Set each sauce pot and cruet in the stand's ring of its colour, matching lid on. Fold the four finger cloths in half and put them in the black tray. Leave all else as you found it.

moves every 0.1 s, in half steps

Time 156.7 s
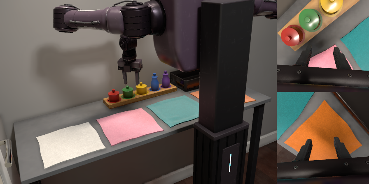C524 R585632584498600499525502597050e657551574 L487631565500599512595504468050e432539514

R479504498500478500500e476508526 L538500492496528500500
R479504498501478498500e475508527 L537500494496530503500
R477504497503480499500e476506526 L539502495496530503500
R477506497502480501500e477506522 L540502496497528501500
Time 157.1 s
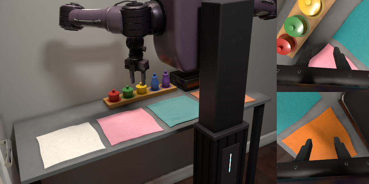C524 R580633584499600499510502599050e652552580 L494631565501600509586504450050e436539521

R479506498500478500500e477506522 L540504496497528501500
R477504497500478500500e475506523 L542504497496528500500
R477504497500478500500e473506522 L541506499496528500500
R479504498503478499500e474506520 L541506499497528501500
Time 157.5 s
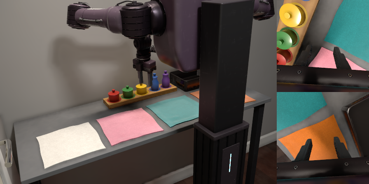C524 R575635584499600499494501600050e647553584 L503632565502600506573503432050e442540528

R477504497503480499500e474506520 L543508500496528503500
R477504497500480500500e471502521 L543508500496528503500e541492539
R477506497500478500500e473496522 L543510500497530501500e543484538
R477504497502478501500e469494520 L542510501497528501500e543488535
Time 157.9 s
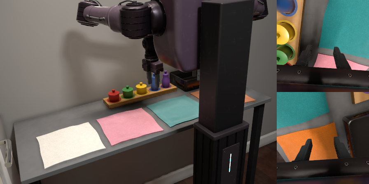C524 R570636584500600499475501597050e641553589 L514635565501600502554501416050e451538536

R479504496503480499500e472496519 L539510502497524501500
R483504498501484498500e476498517 L532508503497522501500
R487500498500490500500e483492511 L522506500497516501500
R493500496500494500500 L513504500498508499500
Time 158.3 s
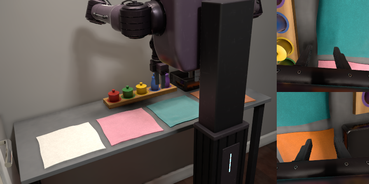C524 R566637584500600500464500593050e636552592 L522637566500600500540500408050e459538542

L507500499500504500500
R497498496 L502498496
hold
hold
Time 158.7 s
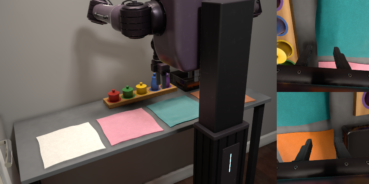C524 R566637584500600500462500593050e636552593 L522637566500600500538500407050e460538542

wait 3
R498498495
L497500496
hold
hold
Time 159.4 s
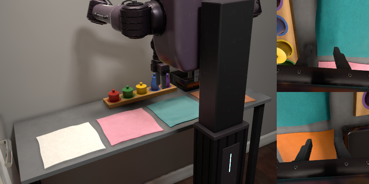C524 R566637584500600500462500593050e636552593 L522637566500600500538500407050e460538542

hold
B499497500
B495490500
B490479500
